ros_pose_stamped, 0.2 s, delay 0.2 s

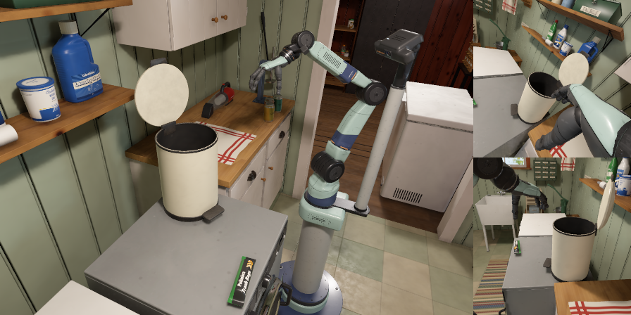R 302 161 509, 4 29 -96, 80 56 20, 92, tips 15 -7 124, 21 99 125, 4 101 125, -12 101 122, -28 102 104. Camera -69 1296 927, 34 -78 -53, -91 -41 3
pose: {position: {x: 0.3019, y: 0.1607, z: 0.5095}, orientation: {x: -0.446, y: -0.883, z: -0.141, w: 0.050}}
gripper: {position: 0.0922}
thumb: {thumb_x: 0.0151, thumb_y: -0.0070, thumb_z: 0.1242}
index: {index_x: 0.0210, index_y: 0.0990, index_z: 0.1254}
middle: {middle_x: 0.0040, middle_y: 0.1014, middle_z: 0.1253}
ring: {ring_x: -0.0125, ring_y: 0.1015, ring_z: 0.1217}
little: {little_x: -0.0282, little_y: 0.1016, little_z: 0.1038}

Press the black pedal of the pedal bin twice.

pose: {position: {x: 0.3208, y: 0.2397, z: 0.4402}, orientation: {x: -0.539, y: -0.835, z: -0.107, w: 0.020}}
gripper: {position: 0.0746}
thumb: {thumb_x: 0.0152, thumb_y: 0.0043, thumb_z: 0.1242}
index: {index_x: 0.0210, index_y: 0.0900, index_z: 0.1254}
middle: {middle_x: 0.0040, middle_y: 0.0931, middle_z: 0.1253}
ring: {ring_x: -0.0125, ring_y: 0.0931, ring_z: 0.1217}
little: {little_x: -0.0282, little_y: 0.0986, little_z: 0.1058}
